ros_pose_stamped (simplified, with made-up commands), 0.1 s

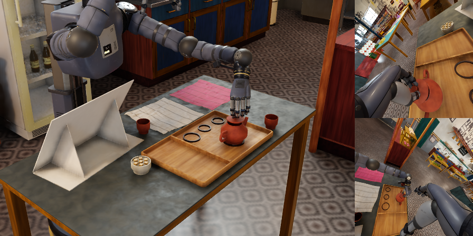R 430 -155 1351, 3 3 -100, 70 71 5, 96, tips 15 -12 123, 21 106 124, 4 106 125, -13 107 122, -28 104 102. L 676 2 932, 4 -2 -100, -20 98 -3, 12, tips 15 -33 124, 21 -59 125, 4 -60 124, -13 -54 122, -28 -56 109. Base. Camera 1082 -1489 1710, -36 81 -46, 92 40 0
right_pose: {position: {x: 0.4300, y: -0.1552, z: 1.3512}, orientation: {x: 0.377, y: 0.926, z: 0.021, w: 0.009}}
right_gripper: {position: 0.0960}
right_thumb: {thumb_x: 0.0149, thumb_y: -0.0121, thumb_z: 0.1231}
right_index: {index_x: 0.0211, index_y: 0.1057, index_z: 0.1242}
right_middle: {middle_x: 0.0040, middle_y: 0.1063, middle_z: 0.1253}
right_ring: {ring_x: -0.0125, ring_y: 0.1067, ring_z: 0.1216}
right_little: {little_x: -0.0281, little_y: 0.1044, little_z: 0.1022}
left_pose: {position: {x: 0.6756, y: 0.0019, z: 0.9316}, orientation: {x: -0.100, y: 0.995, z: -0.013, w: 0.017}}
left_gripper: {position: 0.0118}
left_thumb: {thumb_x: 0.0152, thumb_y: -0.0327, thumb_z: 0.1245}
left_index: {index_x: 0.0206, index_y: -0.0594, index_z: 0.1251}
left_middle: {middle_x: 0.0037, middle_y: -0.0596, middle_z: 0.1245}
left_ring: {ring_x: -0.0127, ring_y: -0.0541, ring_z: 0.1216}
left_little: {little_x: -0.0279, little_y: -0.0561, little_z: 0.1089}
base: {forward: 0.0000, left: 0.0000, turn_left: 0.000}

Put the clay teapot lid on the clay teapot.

right_pose: {position: {x: 0.4300, y: -0.1556, z: 1.3512}, orientation: {x: 0.377, y: 0.926, z: 0.022, w: 0.009}}
right_thumb: {thumb_x: 0.0149, thumb_y: -0.0120, thumb_z: 0.1231}
left_pose: {position: {x: 0.6751, y: 0.0018, z: 0.9228}, orientation: {x: -0.100, y: 0.995, z: -0.003, w: 0.004}}
left_gripper: {position: 0.0001}
left_thumb: {thumb_x: 0.0154, thumb_y: -0.0418, thumb_z: 0.1221}
left_index: {index_x: 0.0203, index_y: -0.0540, index_z: 0.1235}
left_middle: {middle_x: 0.0040, middle_y: -0.0557, middle_z: 0.1229}
left_ring: {ring_x: -0.0127, ring_y: -0.0541, ring_z: 0.1217}
